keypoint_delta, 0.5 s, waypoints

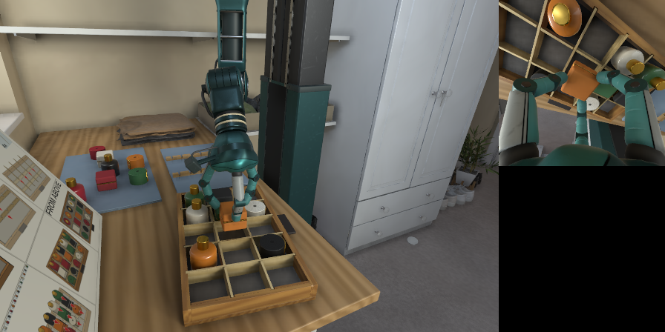R -27 324 504, 0 100 0, -26 0 97, 54, tips 0 -35 152, 31 18 152, -31 18 152. Base. Camera 1179, 1 42 91, 100 -3 0

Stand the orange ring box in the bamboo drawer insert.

R498515500497500514505500485t500509497i486493496m514494496 B500500499
